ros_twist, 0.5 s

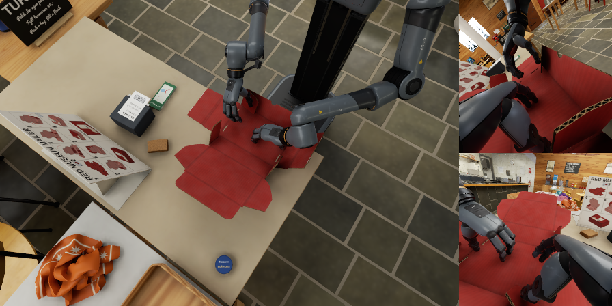R 492 -67 852, -1 50 -87, 100 1 0, 61, tips 18 9 124, 27 87 125, 6 86 125, -16 86 121. L 519 78 818, 1 -1 -100, -11 99 -1, 76, tips 17 2 123, 28 -90 125, 6 -91 124, -17 -93 121. Base. Camera 930 245 1821, -26 -24 -93, -61 79 -4

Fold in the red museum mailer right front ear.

right_twist: {linear: {x: 0.048, y: -0.101, z: 0.052}, angular: {x: -0.03, y: 0.15, z: -0.03}}
right_gripper: {position: 0.063}
right_thumb: {thumb_x: -0.002, thumb_y: -0.003, thumb_z: 0.000}
right_index: {index_x: 0.000, index_y: 0.000, index_z: 0.000}
right_middle: {middle_x: 0.000, middle_y: 0.000, middle_z: 0.000}
right_ring: {ring_x: 0.000, ring_y: 0.000, ring_z: 0.000}
left_twist: {linear: {x: 0.000, y: 0.000, z: 0.000}, angular: {x: 0.00, y: 0.00, z: 0.00}}
left_gripper: {position: 0.074}
left_thumb: {thumb_x: 0.000, thumb_y: 0.000, thumb_z: 0.000}
left_index: {index_x: 0.000, index_y: 0.000, index_z: 0.000}
left_middle: {middle_x: 0.000, middle_y: 0.000, middle_z: 0.000}
left_ring: {ring_x: 0.000, ring_y: 0.000, ring_z: 0.000}
cmd_vel: {linear: {x: 0.000, y: 0.000}, angular: {z: 0.000}}
